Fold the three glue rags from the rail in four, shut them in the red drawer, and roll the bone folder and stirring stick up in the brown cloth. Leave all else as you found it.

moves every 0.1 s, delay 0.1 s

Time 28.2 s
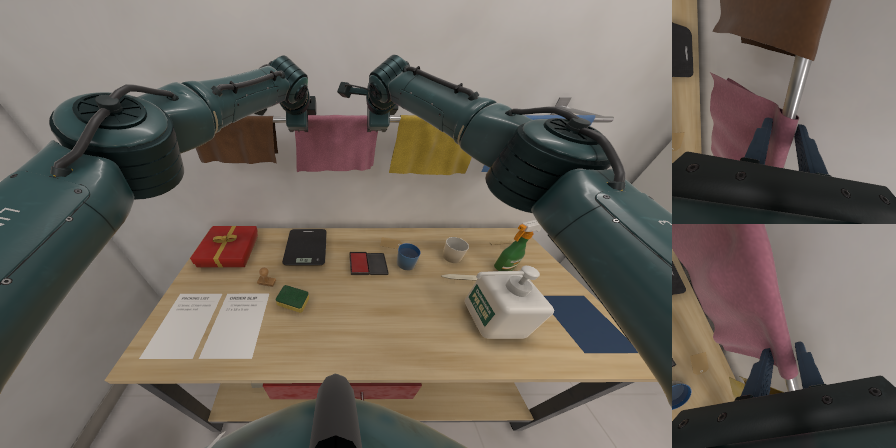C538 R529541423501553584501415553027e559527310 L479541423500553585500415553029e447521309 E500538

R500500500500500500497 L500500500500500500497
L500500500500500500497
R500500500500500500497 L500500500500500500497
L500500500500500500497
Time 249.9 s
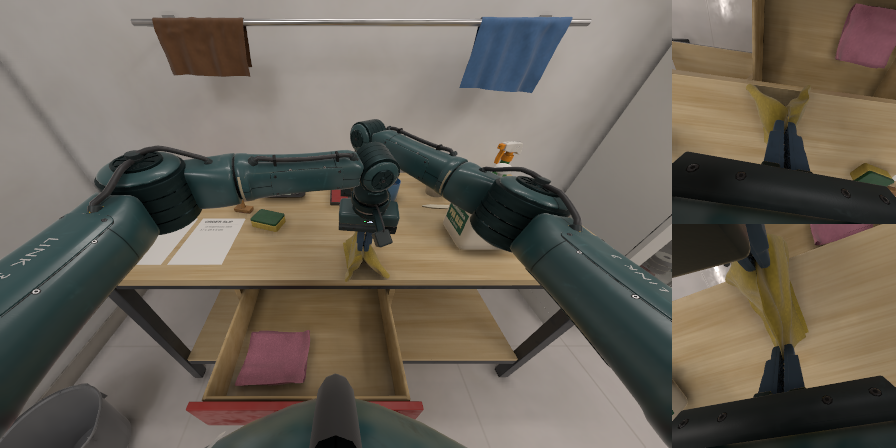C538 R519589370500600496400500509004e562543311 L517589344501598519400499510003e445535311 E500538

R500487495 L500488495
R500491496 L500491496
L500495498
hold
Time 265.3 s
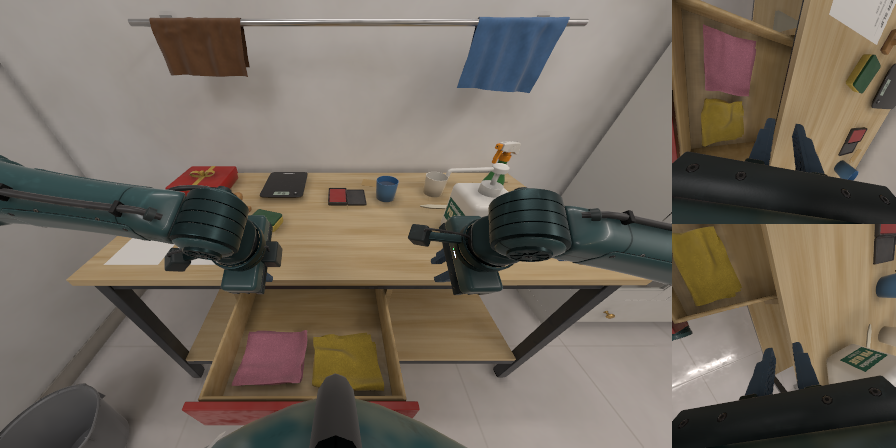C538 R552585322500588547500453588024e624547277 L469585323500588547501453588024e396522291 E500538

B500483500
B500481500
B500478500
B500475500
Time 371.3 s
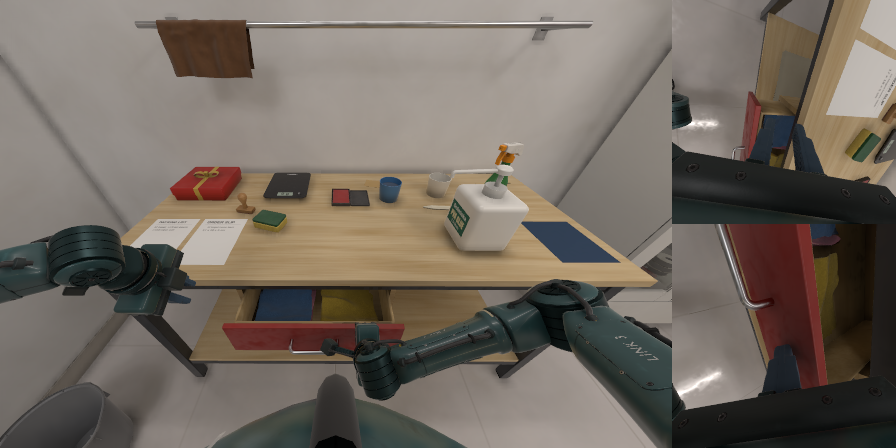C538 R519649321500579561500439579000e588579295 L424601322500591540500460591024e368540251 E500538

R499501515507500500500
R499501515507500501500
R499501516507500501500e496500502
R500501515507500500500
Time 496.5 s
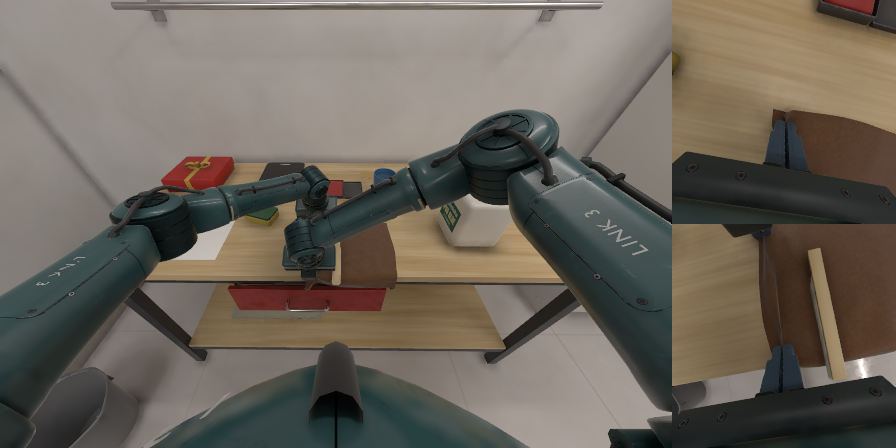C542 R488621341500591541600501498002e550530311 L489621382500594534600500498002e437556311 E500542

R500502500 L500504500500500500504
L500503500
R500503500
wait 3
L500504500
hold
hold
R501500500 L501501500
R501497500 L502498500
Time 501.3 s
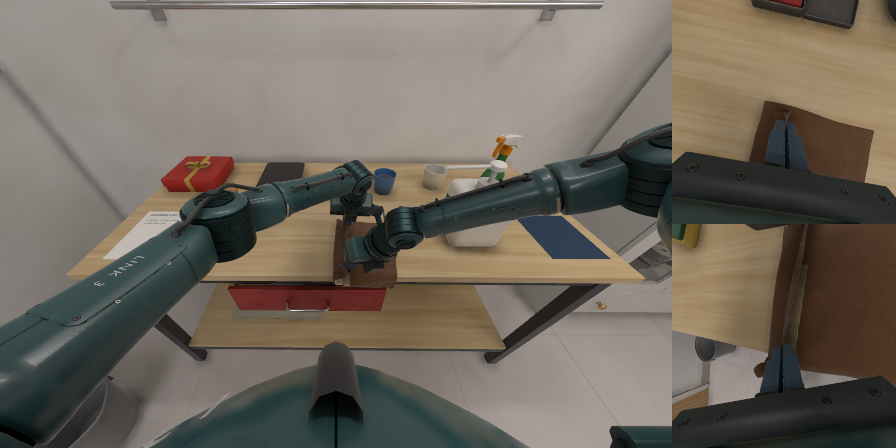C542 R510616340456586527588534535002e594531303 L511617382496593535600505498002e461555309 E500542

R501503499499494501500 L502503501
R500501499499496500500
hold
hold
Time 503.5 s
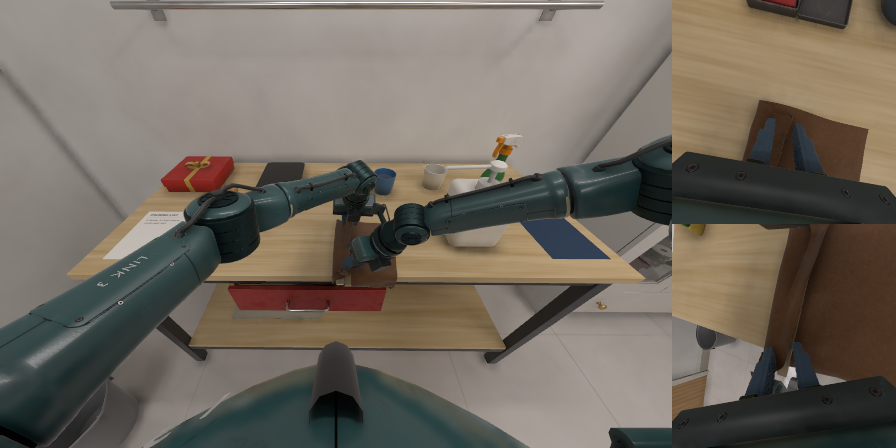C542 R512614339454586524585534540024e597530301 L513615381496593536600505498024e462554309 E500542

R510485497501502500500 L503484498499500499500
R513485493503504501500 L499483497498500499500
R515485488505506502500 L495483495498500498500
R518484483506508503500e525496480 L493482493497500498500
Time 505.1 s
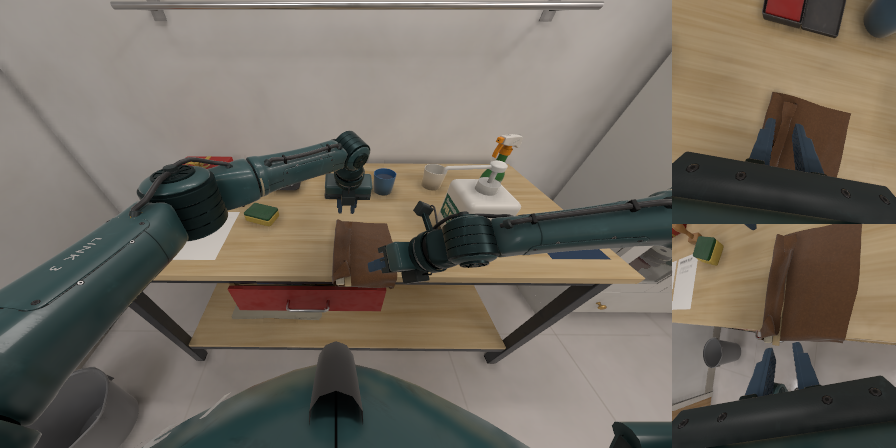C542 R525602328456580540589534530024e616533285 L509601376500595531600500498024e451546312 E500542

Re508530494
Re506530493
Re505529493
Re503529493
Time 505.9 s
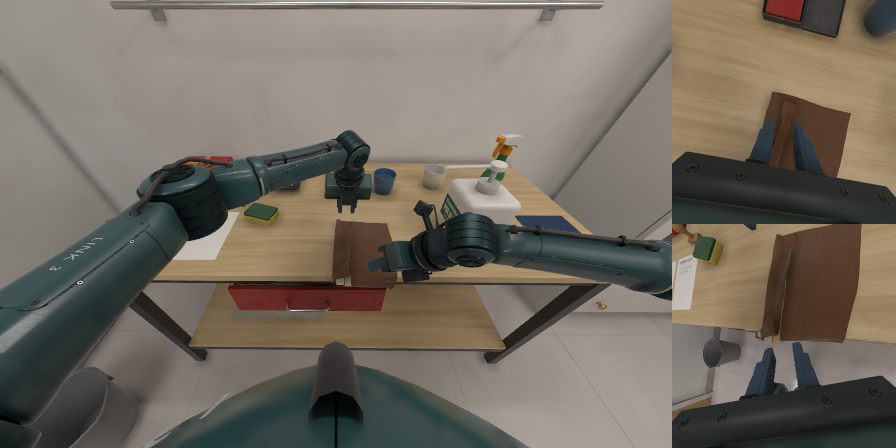C542 R525602328456580540589534530024e619556280 L509600376500595531600500498024e451546312 E500542

R500500500e497529491
Re494529492
Re493529492
Re491530492
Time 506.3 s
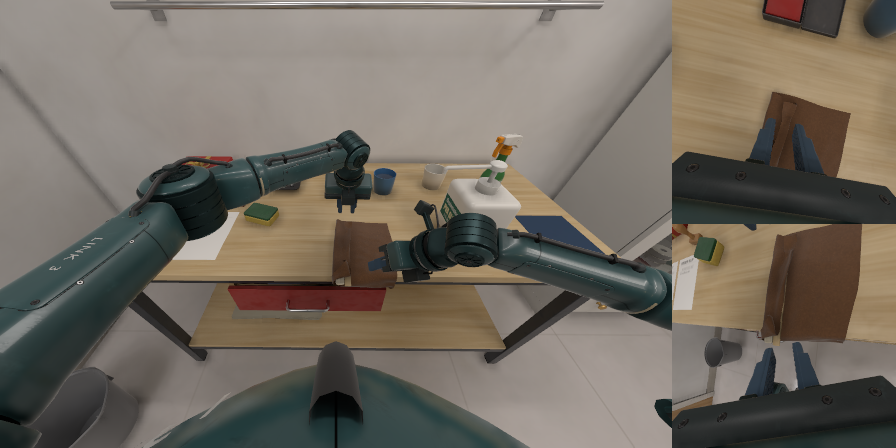C542 R525602328455580540589535531024e617568276 L509600376500595531600500498024e451546312 E500542

Re489531491
R500500500e487532490
Re484532490
R500500501501501500500e482532490
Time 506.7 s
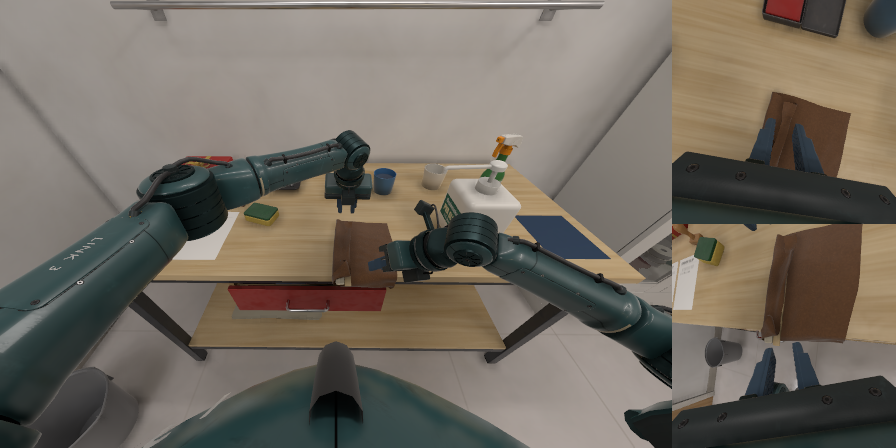C542 R525602328455580540589535531024e612582272 L509600376500595531600500498024e451546312 E500542

R500500501e478533489
Re475533489
R501500500e471532488
Re469531488
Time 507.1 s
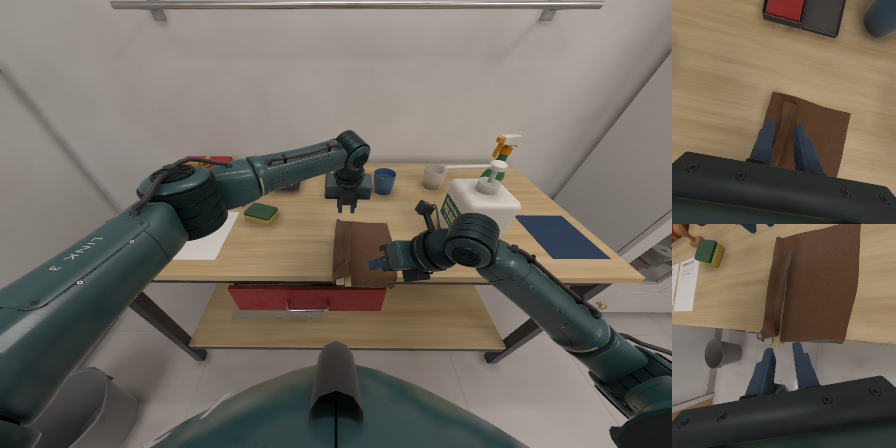C542 R525602328455580540589535531024e602595267 L509600376500595531600500498024e451546312 E500542

Re466529489
R500500500500501499503e463527489
R500500499501500498500e473517493
R501501497503499495500e493504498
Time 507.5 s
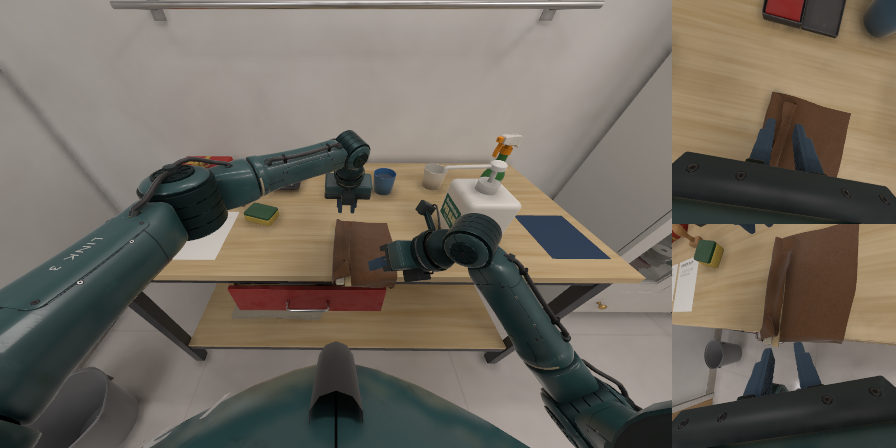C542 R525602327456580541589534531027e589606263 L509600376500595531600500498024e451546312 E500542

R501501495506498491500 L500501500
R501500493509497488500
R501500492511496487500
R501501492511496486500
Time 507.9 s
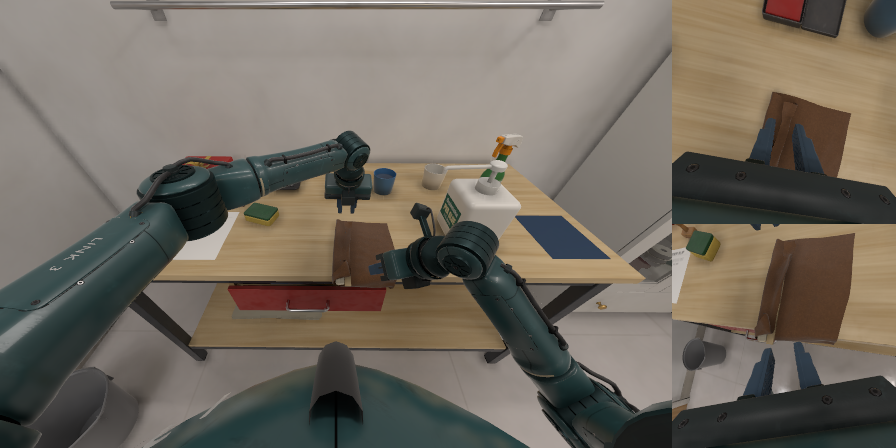C542 R525602325466581549591515538027e591604263 L509601376500595531600500498024e451546312 E500542

R501501492511496486500
R500500493511496486500
R500500493511496486500
R499500494511496486500
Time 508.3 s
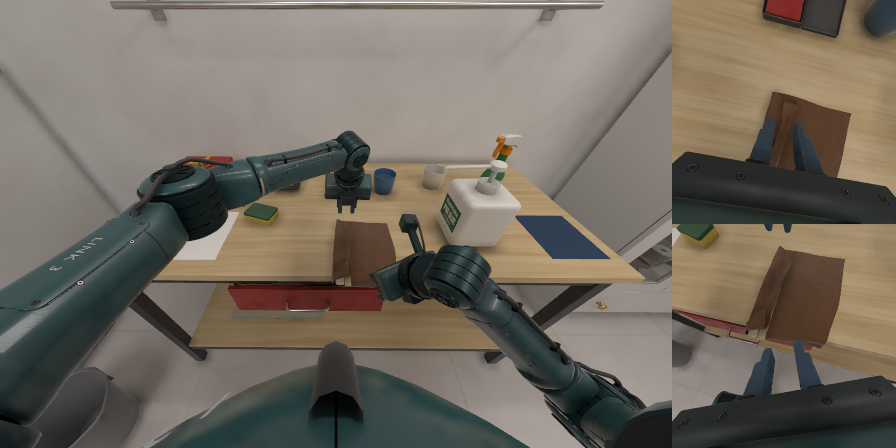C542 R525602322480578560590490543027e593603264 L509601376500595531600500498024e451546312 E500542

R499500495511496486500
R499500496511495486500
R499500497510496486500
R498500499511496486500e496502502
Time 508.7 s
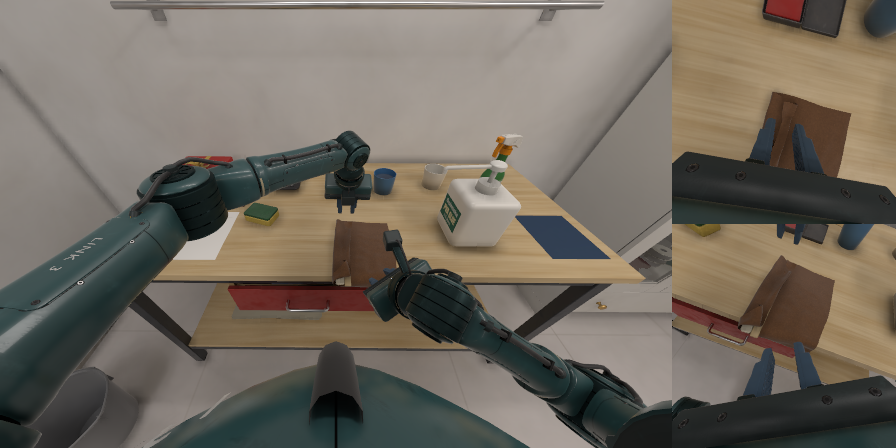C542 R525602320491570571582465545027e593602266 L509601376500595531600500498024e451546312 E500542

R498500500511496486500
R497501500511496486500
R497500501511496486500
R496500501511496487500
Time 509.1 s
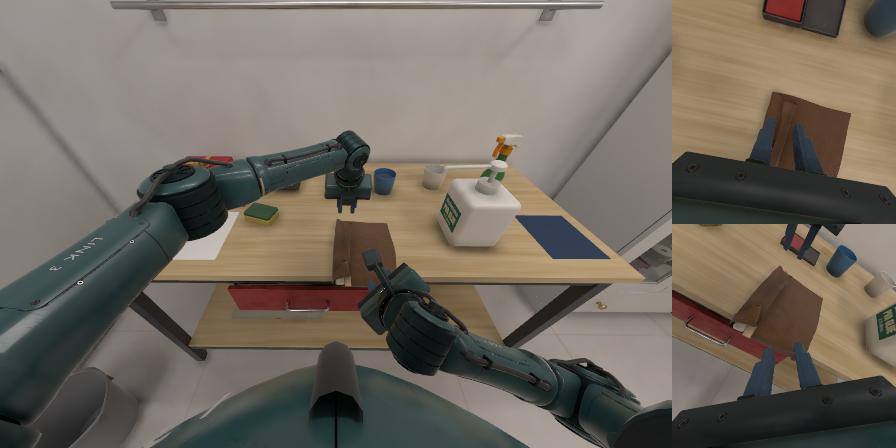C542 R524602320500559581570442542027e591602268 L509601376500595531600500498024e451546312 E500542

R495500501510496487500
R493500501510496486500
R492500501511496486500
R492500501511496486500
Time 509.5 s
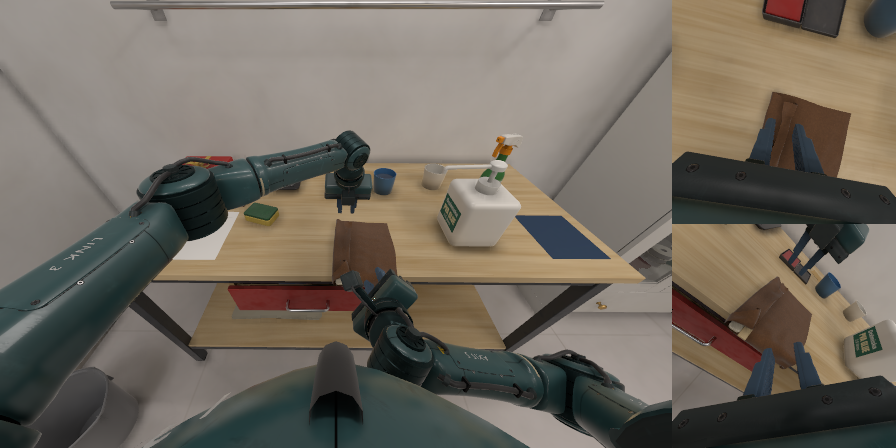C542 R522602321505545589554424535027e589602270 L509601376500595531600500498024e451546312 E500542

R491500501511496486500
R490500501511496486500e493504498
R489501501511496486500e493506495
R488502500511496486500e493506495
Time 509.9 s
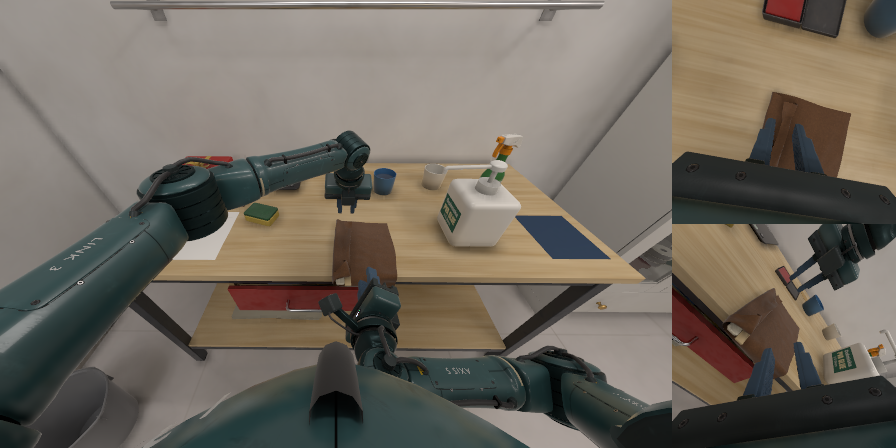C542 R518603321508529595535410525027e586603271 L509601376500595531600500498024e451546312 E500542

R488501500511496486500e493507495
R487501500511496486500e494506496
R486501500511495486500
R486501501511495486500
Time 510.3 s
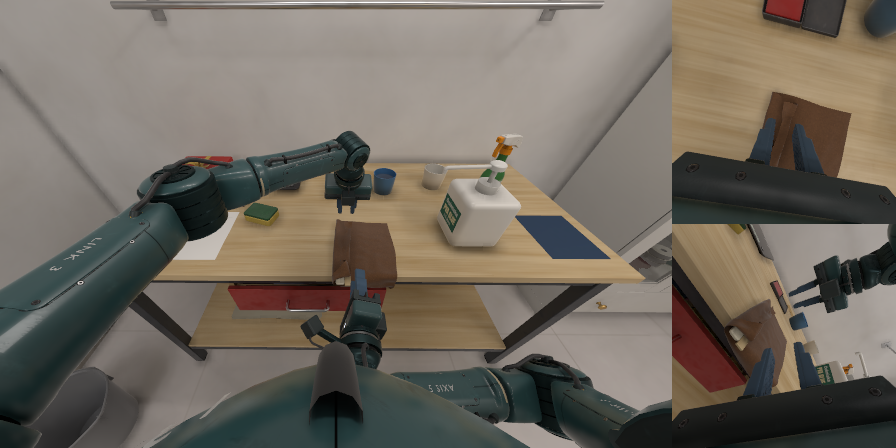C542 R512603321506512599514402511027e583605270 L509601376500595531600500498024e451546312 E500542

R488502501509496488500
R490501500507497491500
R493500500505498495500
R497500500502500498500
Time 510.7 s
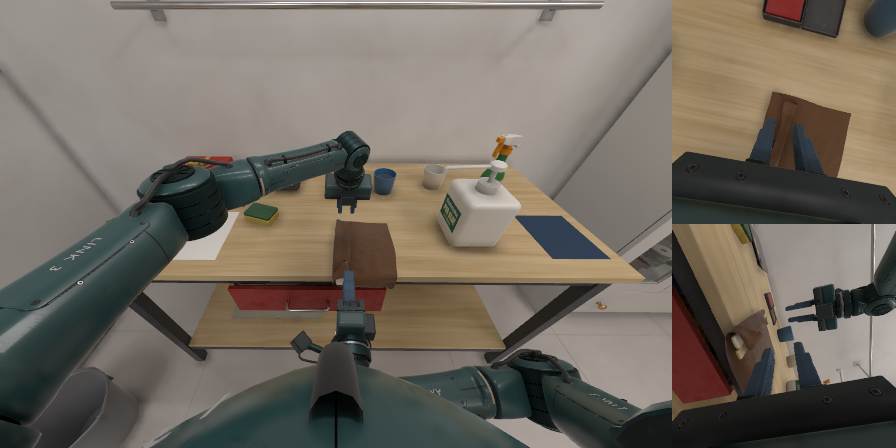C542 R508603321502500600500400500027e581605271 L509601376500595531600500498024e451546312 E500542

hold
hold
hold
R500503500 L500499501
R500507500e501506501 Le499502500
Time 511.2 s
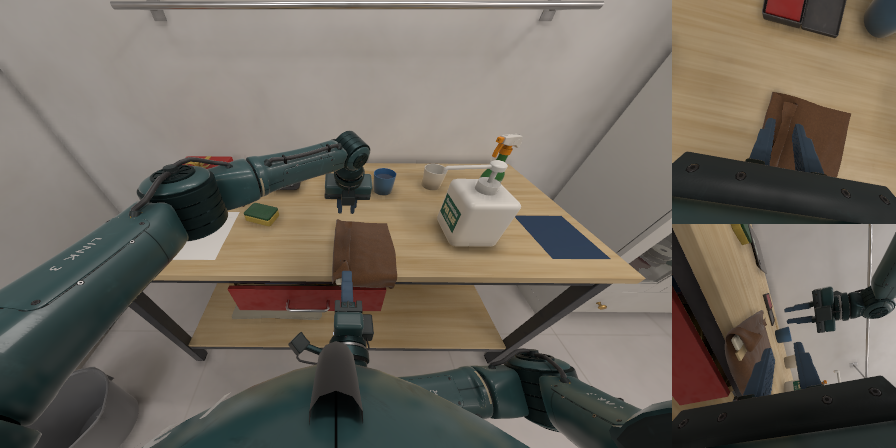C542 R508603322503500600500400500027e581605271 L509601376500595531600500498024e451546312 E500542

R500511500e501511502 Le499505501
R500514500e501515501 Le499508501
R500516500e501517500 Le499508501
R500519500e501520500 Le499509500
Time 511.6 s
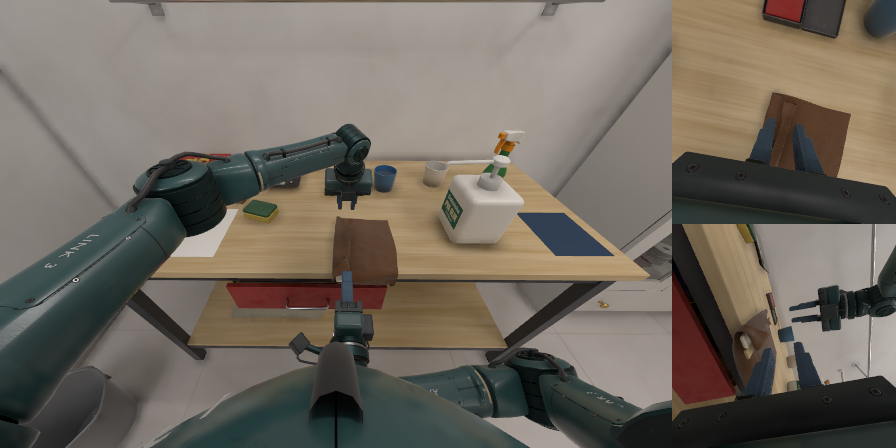C542 R508604322503500600500400500027e581606272 L509596377500595531600500498024e451544312 E500542

R500520500e501520500 Le500510500
R500519500e501519500 Le500510500
R500517500e501518500 Le500508500
R500515500e501516500 L500500500e500507500
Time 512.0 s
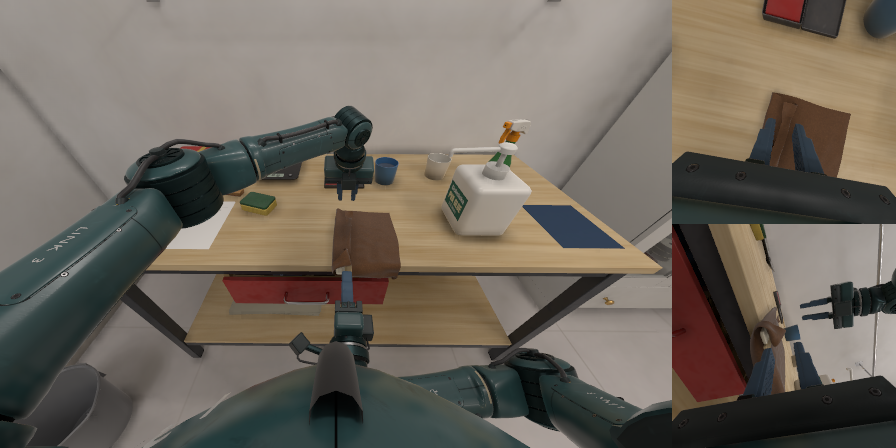C542 R508604322503500600500400500027e581606272 L509587377500595531600500498024e451540312 E500542

R500512500e501512501 L500501500e500506500
R500507500e501507501 Le500504500
R500503500
hold
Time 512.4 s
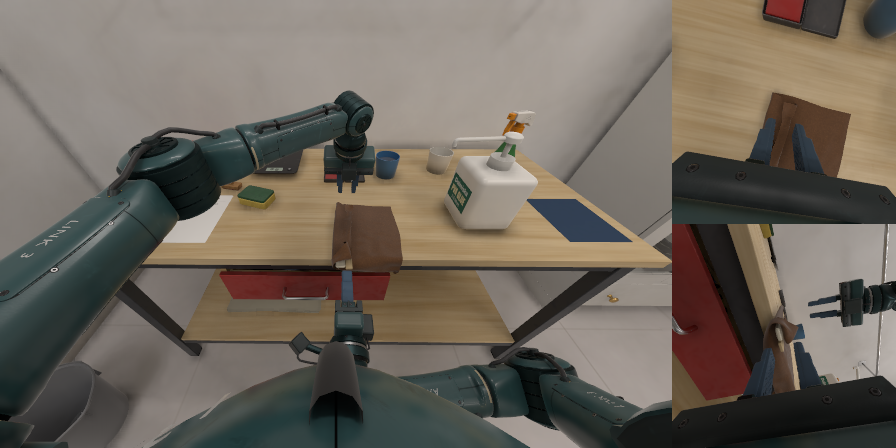C542 R508603322503500600500400500027e581605272 L509583377500595531600500498024e451537312 E500542

hold
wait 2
R500501502
R499502505500499500500
R499502506
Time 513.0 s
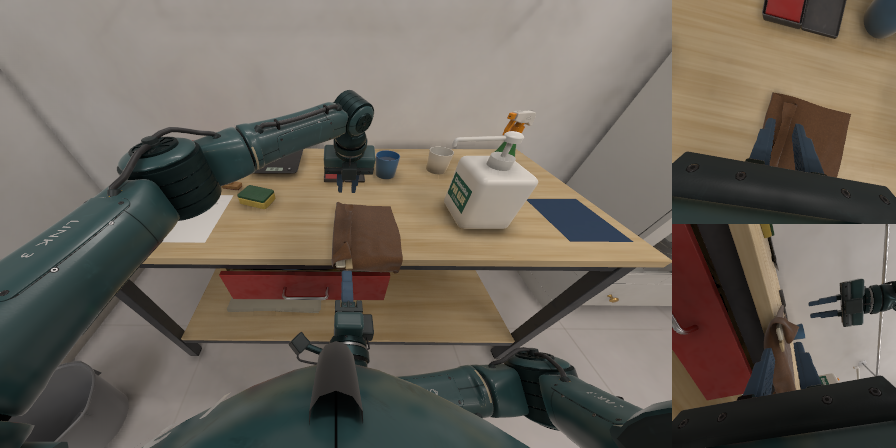C542 R508604322503500600500400500027e581604272 L509583377500595531600500498024e451537312 E500542

R500501506
R500501506
R500501506
R499501506
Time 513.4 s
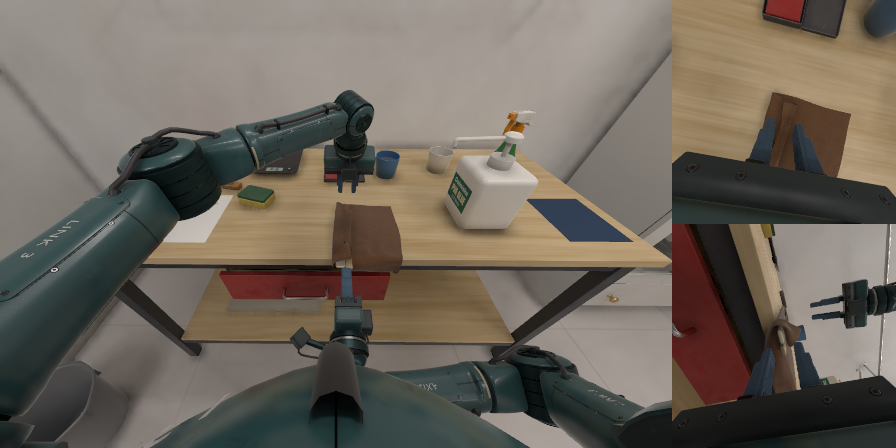C542 R508604325502500600500400500027e581604273 L509583377500595531600500498024e451537312 E500542

R499501506
R500500506
R500500506
R500500506
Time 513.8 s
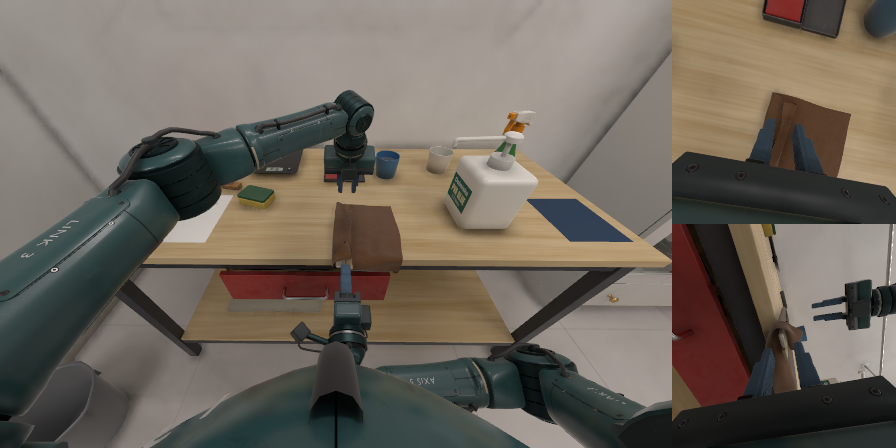C542 R507604327502500600500400500027e581603274 L509583377500595531600500498024e451537312 E500542

R500500505
R500500505
R500500506
R500500506
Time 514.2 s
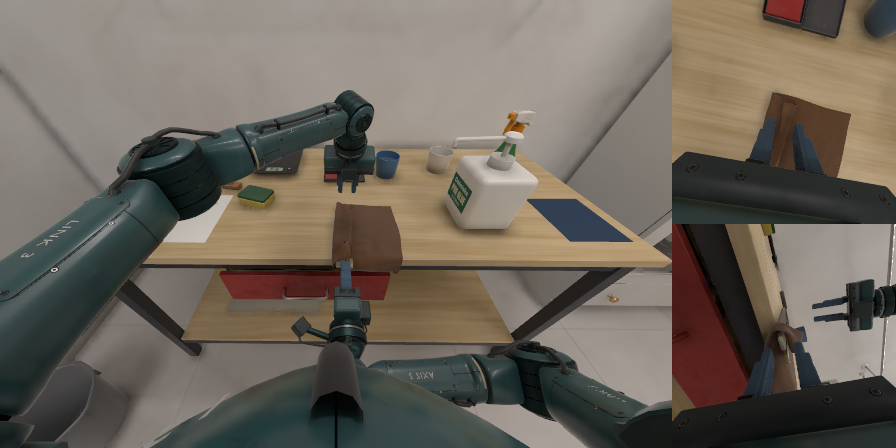C542 R507604329502500600500400500027e581603274 L509583377500595531600500498024e451537312 E500542

R500500506
R500501506
R500500506
R500500505
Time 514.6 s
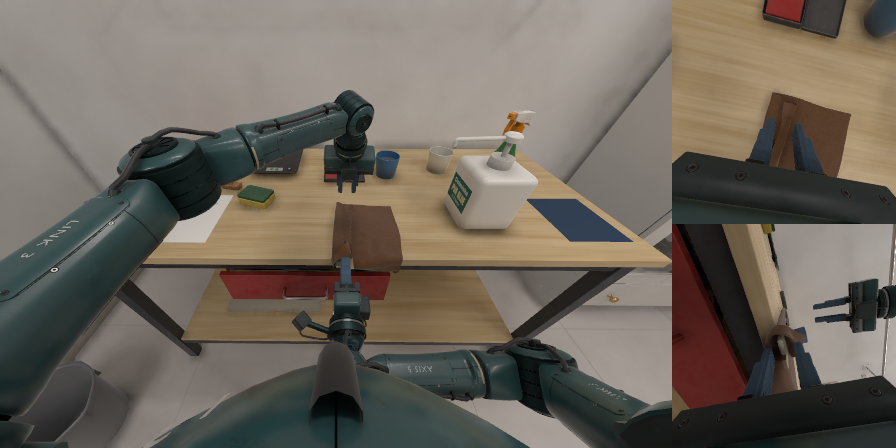C542 R507605332502500600500400500027e581602275 L509583377500595531600500498024e451537312 E500542

R500500504500499500497
R500500502500499500509
R500500501500500500490
hold
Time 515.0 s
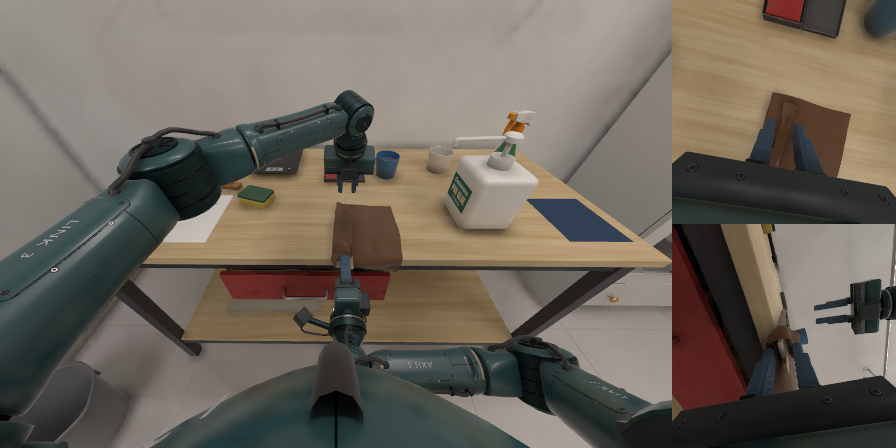C542 R507604333501500600500400500026e581602275 L509583377500595531600500498024e451537312 E500542

R500500500500500500504
hold
hold
hold
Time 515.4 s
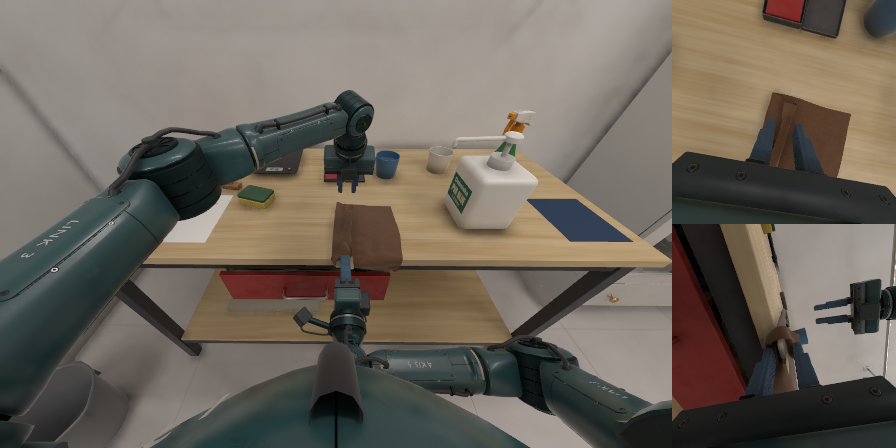C542 R507604333501500600500400500026e581602275 L509583377500595531600500498024e451537312 E500542

hold
R500500500500500500492
hold
R500500500500500500492
hold
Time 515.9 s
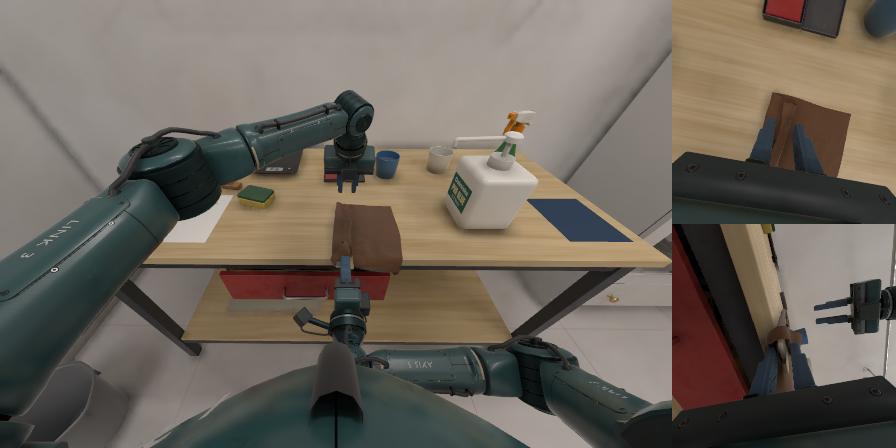C542 R507604333501500600500400500014e581602275 L509583377500595531600500498024e451537312 E500542

R500500500500500500495
hold
R500500500500500500497
hold
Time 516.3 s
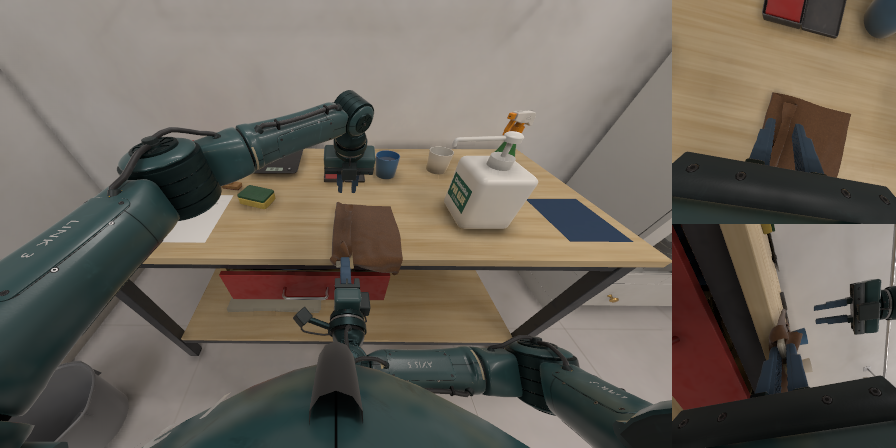C542 R507604333501500600500400500008e581602275 L509583377500595531600500498024e451537312 E500542

R500501500500500500497
hold
hold
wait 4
R501499500500500503500
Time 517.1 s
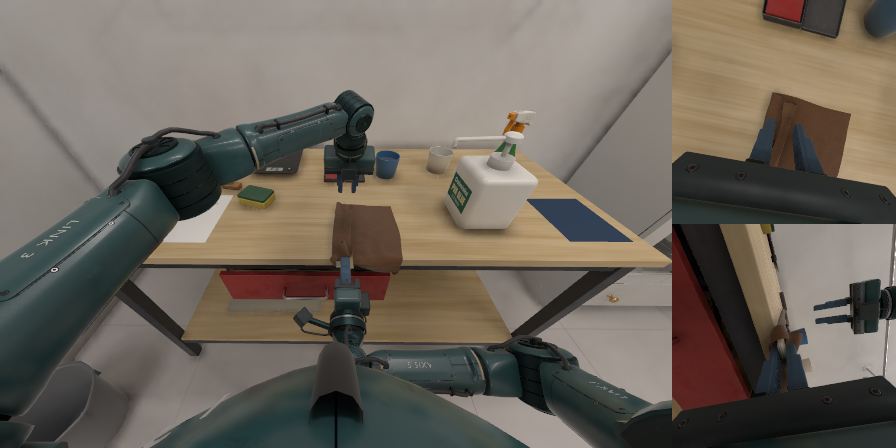C542 R507604333501500600500400500008e581602275 L509583377500595531600500498024e451537312 E500542

R501499500500500507500
R501497501500500512500
R501496500500501515500e500501499
R502496500500501517500
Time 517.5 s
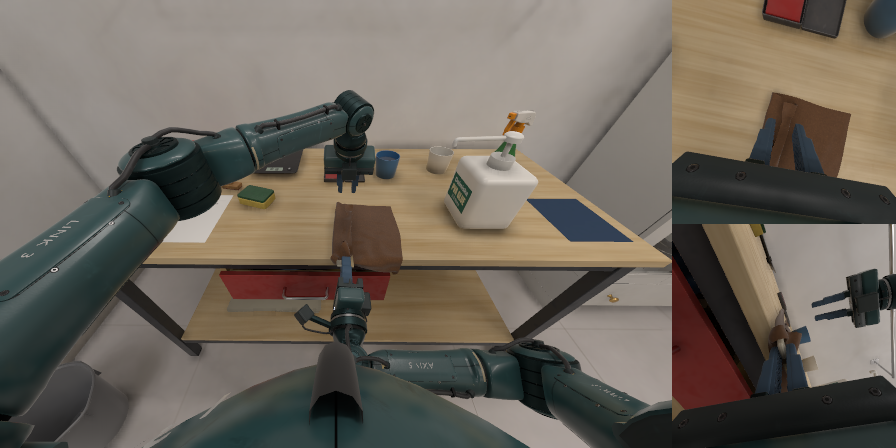C542 R508603334502500600516401500008e582603274 L509583377500595531600500498024e451537312 E500542

R502496500500500517500
R502497500500500517500
R502497500500500517500
R502497500500500517500
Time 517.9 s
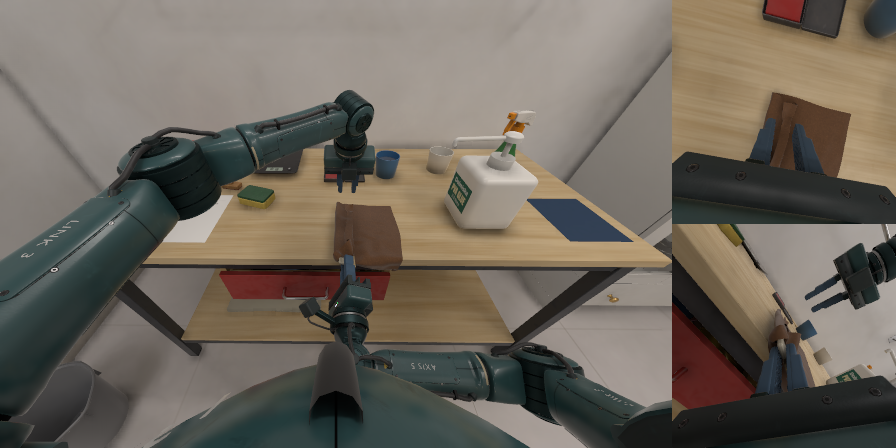C542 R509602334502500600539408500008e582604272 L509583377500595531600500498024e451537312 E500542

R502497500500500517500
R502497500500500517500
R503497500500500517500e502501497
R503497500501500517500
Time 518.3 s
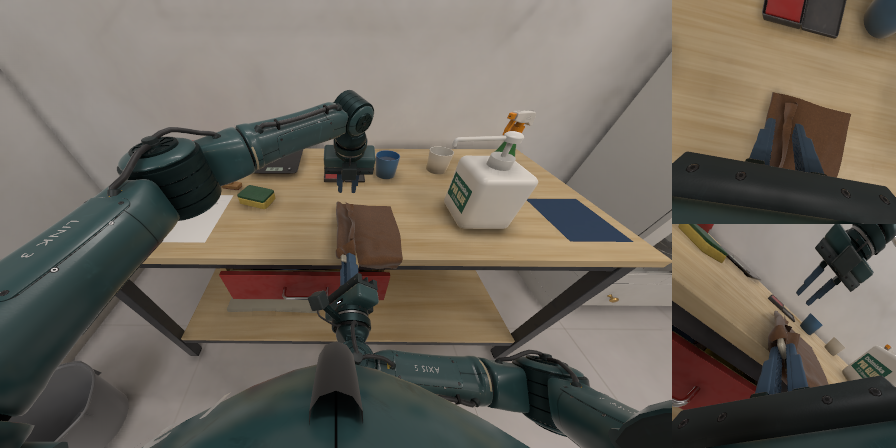C542 R510601333502501600561421500008e583605270 L509583377500595531600500498024e451537312 E500542

R503497500501500517500
R503497500500500517500
R503497500500500517500
R503498500500500517500
